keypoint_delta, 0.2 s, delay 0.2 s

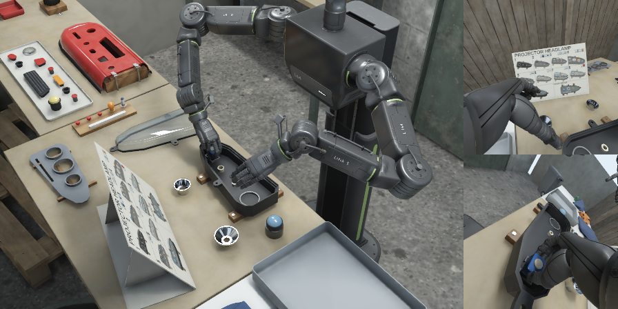R -97 1249 1411, 0 100 0, 58 0 -82, 29, tips 15 17 104, 22 59 105, 6 59 105, -9 36 47, -18 35 42. L 19 1048 1100, -31 84 45, 82 -1 58, 81, tips 13 10 103, 18 -89 104, 3 -90 105, -11 -90 102, -24 -88 86. Base. Camera 1311, -2 67 74, 100 3 0

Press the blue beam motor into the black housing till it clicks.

R500502499504499487489500513t504542479i496477492m499479490r500500500l500500500 L500500500 B500500500
